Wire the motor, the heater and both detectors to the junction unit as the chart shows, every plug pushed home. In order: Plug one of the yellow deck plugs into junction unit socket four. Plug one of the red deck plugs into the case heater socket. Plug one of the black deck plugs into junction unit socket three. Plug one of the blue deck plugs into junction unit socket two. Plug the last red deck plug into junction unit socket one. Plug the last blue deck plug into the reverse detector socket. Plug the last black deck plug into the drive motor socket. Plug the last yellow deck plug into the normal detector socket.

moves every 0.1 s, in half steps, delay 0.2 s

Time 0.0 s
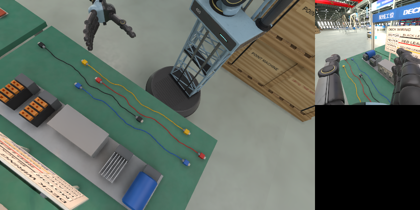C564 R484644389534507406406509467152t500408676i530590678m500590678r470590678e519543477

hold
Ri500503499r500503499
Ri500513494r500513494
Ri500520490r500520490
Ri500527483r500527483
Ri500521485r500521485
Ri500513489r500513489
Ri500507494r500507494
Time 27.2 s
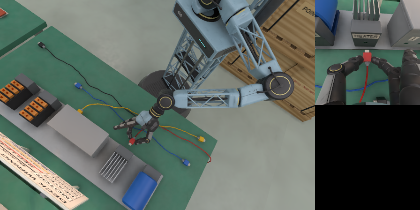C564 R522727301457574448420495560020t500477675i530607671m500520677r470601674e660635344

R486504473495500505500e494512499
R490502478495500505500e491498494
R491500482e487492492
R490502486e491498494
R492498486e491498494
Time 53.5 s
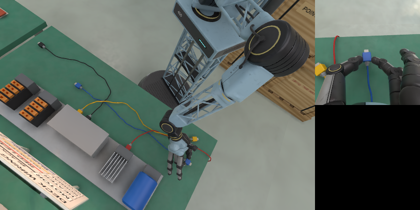C564 R591727276548571449433493426021t500475675i530597676m500520677r470603673e599573331

R500500502
Rr500498501
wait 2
R498484502500504500500
R493468505500508500500e508470512
R473454518500514500500e501456516
R449454534500520500500e487452518
R423462548500528500500e473458516
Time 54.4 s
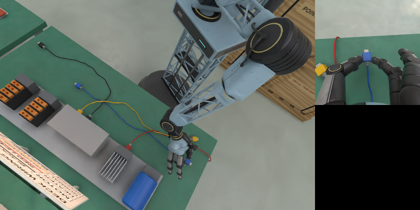C564 R590725276547571448431493428021t500475675i530594676m500520677r470600675e600570332

R411472556500534500500e467468513
R407478557500538500500t500509497m500487496r500499500e465474512
R409480557500538500500t500511496m500484494e465478512
R407482559502538500500t500513496m500481493r500498500e463482512
R407482559502538500500t500515494m500478491r500497501e466484510
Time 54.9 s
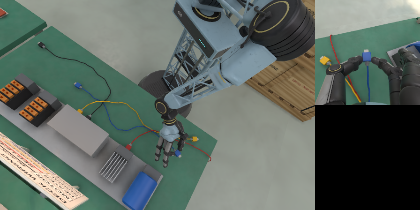C564 R572716287533571438415493448021t500475675i530594676m500520677r470599675e594561336

R407488557502538500500t500517494m500476490r500497501
R407492557500538500500t500519493m500473488
R405494557500538500500
R405496559500536502500t500518494m500475490r500499501
R407502559502538502500t500519493m500473489
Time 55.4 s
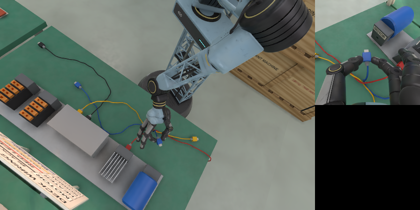C564 R548712301511572431403494478020t500476675i530594676m500519677r470595676e584557338

R409506557502538500500t500520492m500472487
R409510555500538500500
R405514557500538500500t500519492
R407518557500538500500
R407520555502538500500e464528498
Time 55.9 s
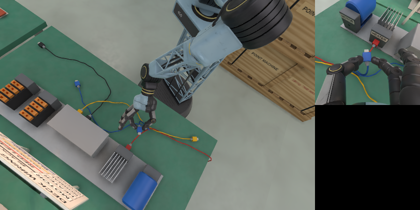C564 R523713316489572431401494510020t500476675i530594676m500519677r470595677e573559339

R407522555502538502500e466530496
R408524553502540502500
R406526551500540502500
R406526541500536500500
R416528516502530500500
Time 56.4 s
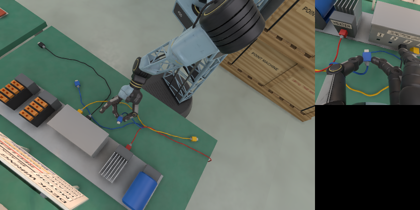C564 R499718329467572439409494542020t500476675i530594676m500519677r470595677e562565339

R428526492502522500500e509540481
R455522480502516502500e549552464
R477512478502510502500e568552461
R491504484e553536473
R495502491e533522483
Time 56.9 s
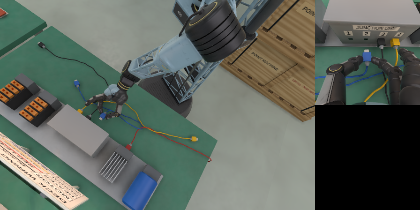C564 R479725332455573448422495562020t500476675i530594676m500519677r470595677e558575337

R497500495500502502500e516510493
Re507506497
hold
Rt500517494m500474489
Rt500512496i500499501m500482493r500498500
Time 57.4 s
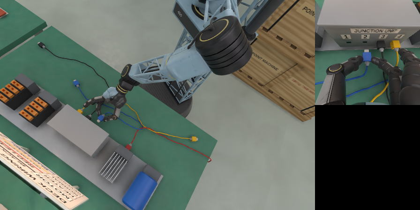C564 R478726330452572450424494564020t500476675i530594676m500519677r470595677e566579333

Rt500508498m500487496
Ri500499500r500499500
R498500500t500509497r500501500
R493502491500496500500i500501499
R487502480500492500500
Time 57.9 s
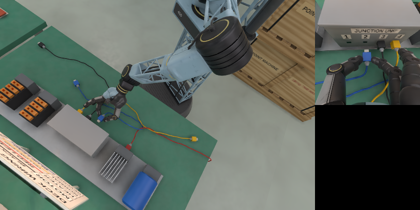C564 R478726330452572450424494564021t500475676i530593677m500520677r470593677e566579333

R482502475t500510497
R484502477500494500500t500511497m500485495
R489500482t500513495i500501500m500482493
R490500486t500512496m500483494
R490500486t500510497m500487496
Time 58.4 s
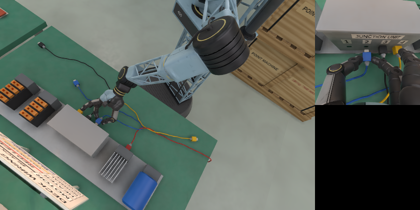C564 R475726325454572448421494561021t500475676i530594676m500519677r470594677e564580334

R492500486
R495500493
Rt500512496m500483494
Rt500514495m500480492
Rt500516494m500477490
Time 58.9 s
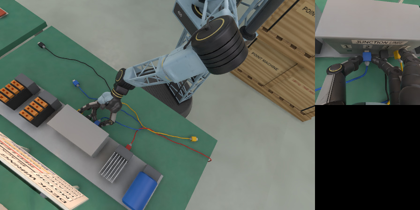C564 R474726323455572448421494560021t500476676i530595676m500520677r470594677e563580334

Rt500518493m500474489
Rt500519493m500473488
R496500497t500521492m500470487
R493502491
R490502486
R489504484
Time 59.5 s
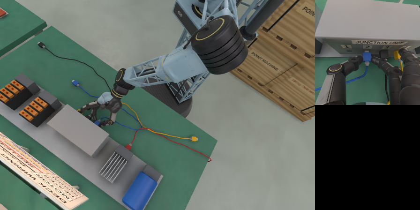C564 R474726322455572448421494560020t500476676i530595676m500519677r470594677e563580334

R487502482
R485504479
R487502482
R487502482
hold
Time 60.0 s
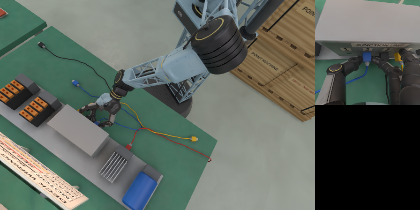C564 R472727321454572448421494561019t500477675i530595676m500519677r470594677e563580334

R492502488
R495500495
R498500500
R500498502
hold
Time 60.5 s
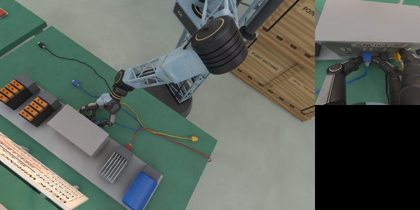C564 R472726321454572448421494561020t500477675i530595676m500519677r470594677e563580334

hold
R502500500500500500500t500515494m500477490
R502500498t500505498m500492497
Rt500499500m500500501
R504498501m500501500
R508490510t500499500
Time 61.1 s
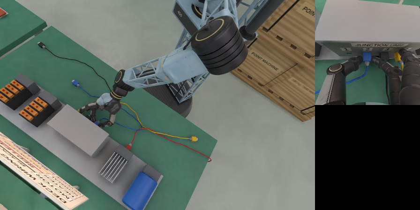C564 R473726321454572448421494561021t500476675i530595676m500520677r470594677e563580334

R519478521m500498499
R539462535t500498500m500499499
R560452539502498500500i500504498m500501500r500504498
R583456523508494503500t500495500i500516491m500506500r500516491
R599462503515488507500t500498500i500517491m500503500r500523487
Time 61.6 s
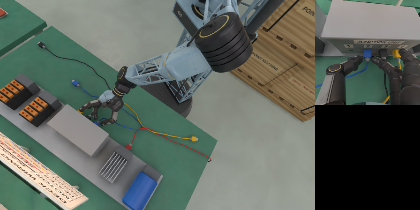C564 R476722325454572448421494561023t500474676i530595676m500521677r470594677e565576334

R610472487523482508500t500496500i500516490m500505500r500520488
R611476479527478511500t500498500i500514489r500514490
R612480477529476511500t500496500i500512491m500505500r500507494
R612480475529476511500t500498500m500502500r500505495
R612480475529478511500t500497500i500504497m500503500r500504496
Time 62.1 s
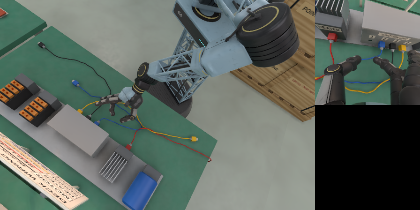C564 R501714326456576453415482550034t500470676i530616664m500527678r470619662e591565334

R610480474529478511500r500505496
R610480472529478511500t500498500m500503500r500503497e625466542
R613482471527476511500t500498500r500504496e618468547
R611484468527476511500r500502498e609470549
R611488468529478511500t500498500m500502500e607478553
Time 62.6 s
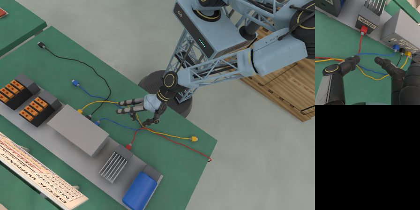C564 R529709320457582463410464526041t500467676i530624657m500531678r470623659e625558341

R611490467529478511500e600484554
R611492467529478511500t500498500m500502500e586486552
R610492464529476511500e555476544
R608496462529476511500t500498500m500502500
R608498460527478511500
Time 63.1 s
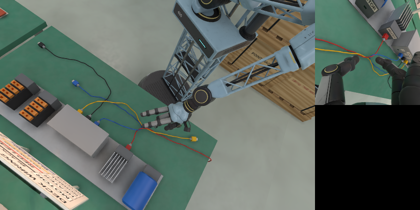C564 R558706313455585474412453497046t500464676i530624657m500534678r470625657e651553354

R608500460527478511500t500498500m500502500
R611502458529476511500e458472497
R611504456529476509500t500498500m500502500e465490490
R609506456529478509500
R607508456529478509500t500498500
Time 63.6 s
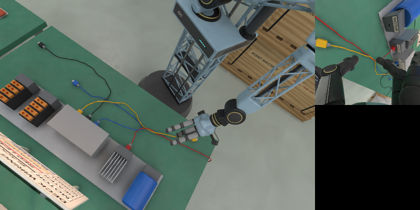C564 R585705303450585484421447468051t500462676i530624657m500536678r470625657e649544358

R607510456529478509500t500498500m500501500e496532475
R607512456527478509500t500498500m500502500
R609512454527476511500t500498500
R607512454527476511500t500498500e521562473
R606514453527478511500t500498500m500502500e527570474
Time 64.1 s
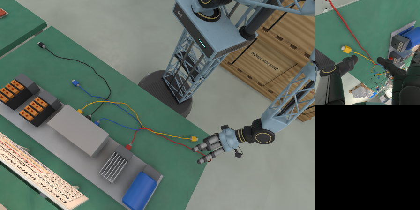C564 R612707293444583495434452442055t500460676i530624657m500538678r470625657e647550354

R607518454527478511500t500498500e527580472
R606528453527476511500e512594464
R598540452527476511500e514610464
R581552455525478508500e524622470
R570560459523480508500e532628479
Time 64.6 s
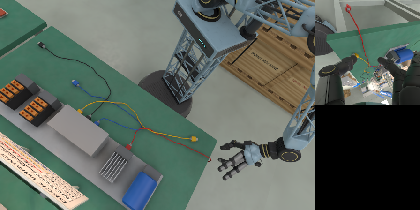C564 R639710281436577501453463420059t500458676i530624657m500540678r470625657e652568346

R557568465521480510500e529632487
R546572467519482509500e528638493
R531566475515484507500e522616500
R519546483510488504500
R508526491506492503500
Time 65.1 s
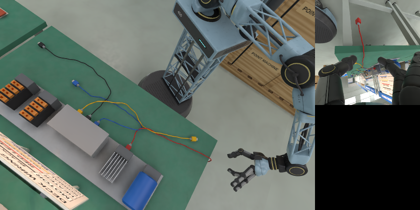C564 R656725272430571506470478407059t500458676i530624657m500540678r470625657e658600341

R501512496
R500508498
hold
hold
hold
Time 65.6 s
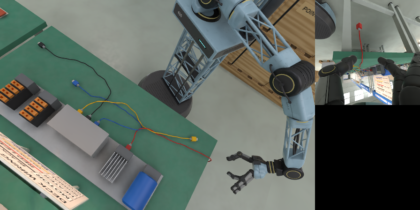C564 R659732269427569506476483405059t500458676i530624657m500540678r470625657e660613341

R500502500
R500506500
R500516502e502516500
R498528502e500526500
R500540502e498538500
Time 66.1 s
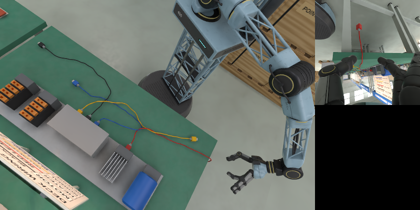C564 R659733269427569506476482405059t500458676i530624657m500540678r470625657e660614341

R500546500e500548498
R500558500e500560500
R500558500e500560500
R500552500e498552500
R500546500e500546500
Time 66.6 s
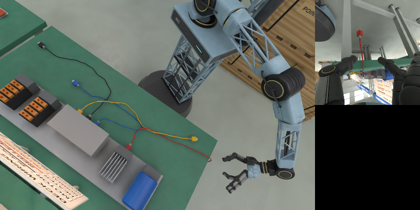C564 R659743269427569506476482405059t500458676i530624657m500540678r470625657e660624342

R500546500e500546500
R500546500e500546500
R500548500e500548500
R498548502e502548500
R500548502e500548500
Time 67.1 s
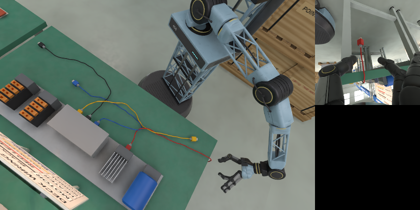C564 R659756269427569506476482405059t500458676i530624657m500540678r470625657e660637341

R500538500e500538500
R500540500e500542500
R500538500e502538498
R500542500e500542500
R500544500e498544500
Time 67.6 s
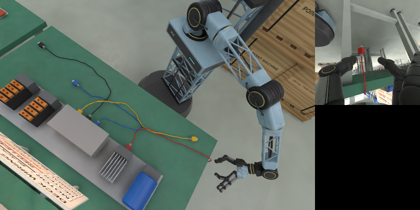C564 R659767269428569505476482405059t500458676i530624657m500540678r470625657e660648341

R500544502e500544500
R500542500e500542500
R500536500e502536500
R498528500e500528498
R500514500
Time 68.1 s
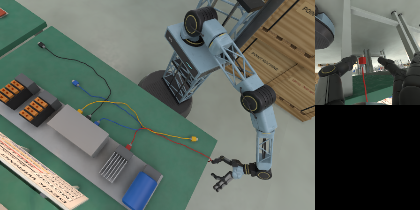C564 R659778269427569505476482405059t500458676i530624657m500540678r470625657e660659342

hold
R500502502
hold
hold
hold
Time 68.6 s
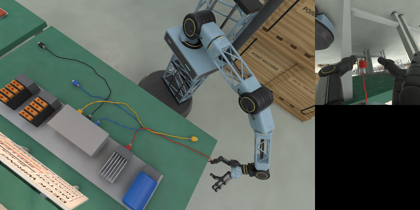C564 R659782269427569505476482405059t500458676i530624657m500540678r470625657e660663341

R499500504500494500500
R499498508498488498500t500501500m500499500
R497494516496480497500t500501500
R495492519496474497500t500500501m500500501
R496492524497466495500t500501500m500499500
R494490523495464495500m500499500e520412526
